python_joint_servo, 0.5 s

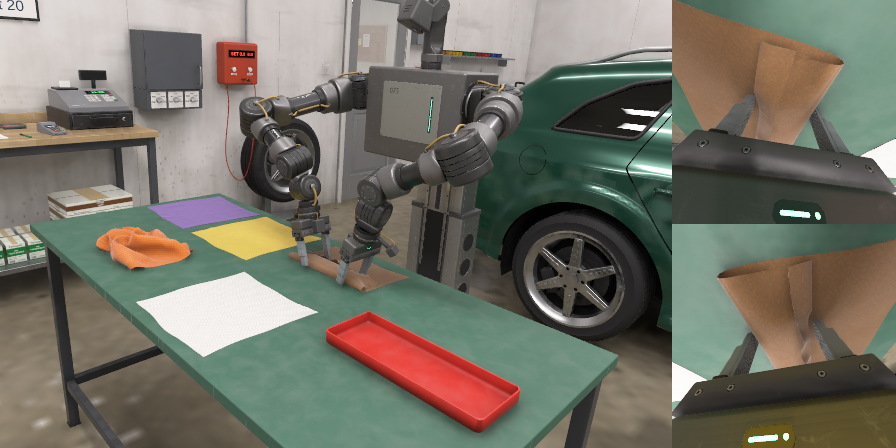R joints 79 19 -114 106 -49 -15 81, 426 -61 818, 0 29 -96, -100 0 0, 78. L joints 80 23 -115 108 -47 -15 78, 427 87 817, 0 -29 -96, 100 0 0, 78. Torso joints 783. Base. Camera 1383 981 1389, -67 -68 -31, -72 69 5
right.servo_j([1.379, 0.334, -1.984, 1.851, -0.854, -0.266, 1.405])
right.gripper.move(0.078)
left.servo_j([1.390, 0.399, -2.008, 1.881, -0.827, -0.262, 1.362])
left.gripper.move(0.078)
torso.move(0.783)
base.move(0.000, 0.000, 0.000)

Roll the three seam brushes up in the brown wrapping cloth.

right.servo_j([1.397, 0.326, -1.999, 1.815, -0.836, -0.231, 1.389])
right.gripper.move(0.070)
left.servo_j([1.400, 0.394, -2.011, 1.844, -0.818, -0.229, 1.342])
left.gripper.move(0.066)
